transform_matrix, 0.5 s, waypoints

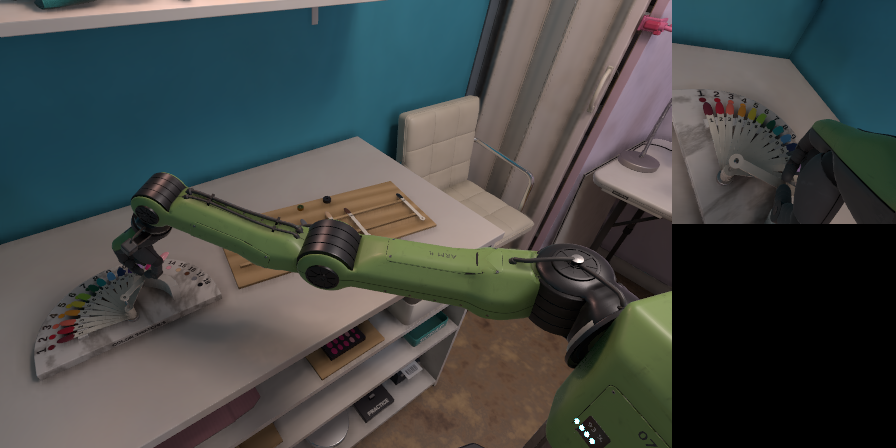R 675 -531 77, -8 6 -99, 76 -65 -10, 0, tips 18 35 107, 19 55 107, 6 44 71, -10 40 63. Base. Camera 501 71 659, -26 -73 -64, -95 30 4
matrix: 0.650 0.755 -0.082 0.675 0.760 -0.647 0.064 -0.531 -0.004 -0.104 -0.995 0.077; gripper: 0.000; thumb: 0.018 0.035 0.107; index: 0.019 0.055 0.107; middle: 0.006 0.044 0.071; ring: -0.010 0.040 0.063
base: 0.000 0.000 0.000

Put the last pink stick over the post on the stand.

matrix: 0.649 0.756 -0.079 0.676 0.761 -0.646 0.065 -0.533 -0.002 -0.102 -0.995 0.069; thumb: 0.018 0.036 0.106; index: 0.019 0.054 0.108
